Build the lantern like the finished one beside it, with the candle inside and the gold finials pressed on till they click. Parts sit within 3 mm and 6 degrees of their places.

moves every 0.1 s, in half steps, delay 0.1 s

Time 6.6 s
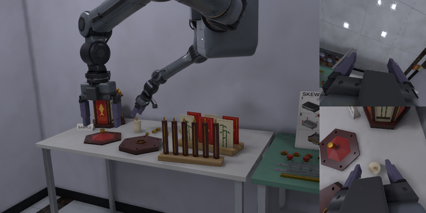C513 R454626760449582527547500588072e551532716 L451567499500600500405500533094e502468454

hold
hold
hold
R500518500
R500540500
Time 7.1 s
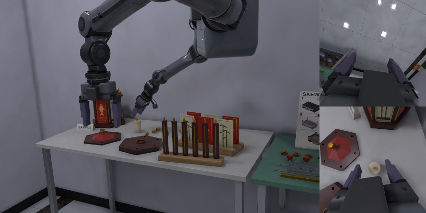C513 R454627761449582527547500588072e550533715 L451567499500600500405500533094e502468454

R502552498
R502552500
R502542502
R500530500
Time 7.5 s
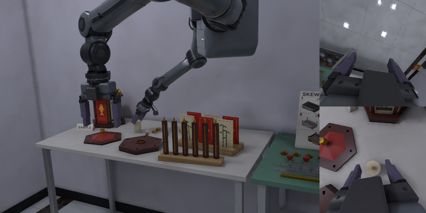C513 R455638760449582527547500588072e545540711 L451567498500600500405500533094e502468454

R500516500
hold
hold
hold
hold
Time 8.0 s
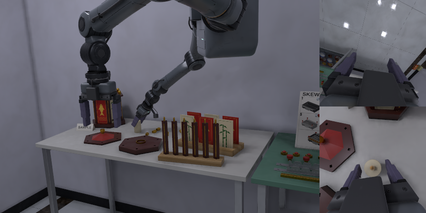C513 R455640760449582527547500588072e544541710 L451567499500600500405500533094e502468454

R500500500498500498491
hold
hold
hold
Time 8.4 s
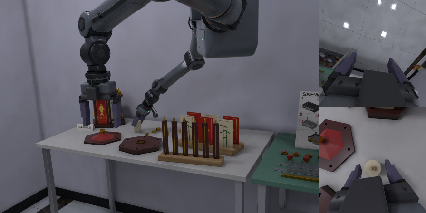C513 R455640761450582527547500588063e543541710 L451567499500600500405500533094e502468454

R500500500502500502491
hold
R500500500500500500491
hold
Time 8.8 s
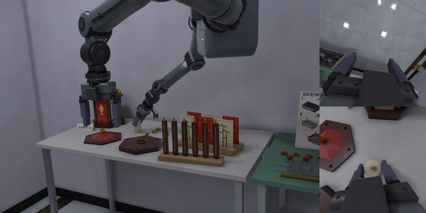C513 R455640760449582527547500588045e544541710 L451567498500600500405500533094e502468454

R500500500500500500491
hold
R500498500
R500482498
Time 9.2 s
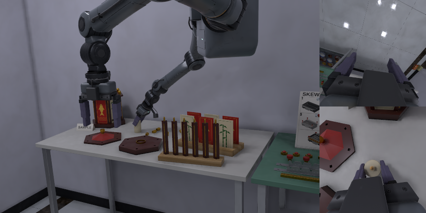C513 R454640760449582527547500588044e544541710 L451567499500600500405500533094e502468454

R501462490500496500491
R504456462500484500500e542460529
R507458428500470500500
R511468402500464500500
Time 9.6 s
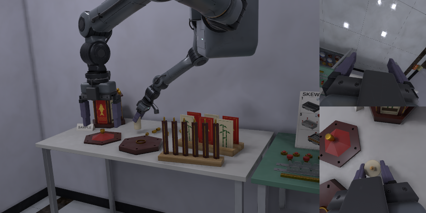C513 R455631752447582521536500593044e552533716 L451567499500600500405500533094e502468454

R512476393500464500500
R510480390498464500500
R511482388498462500500
R513486389500462502500
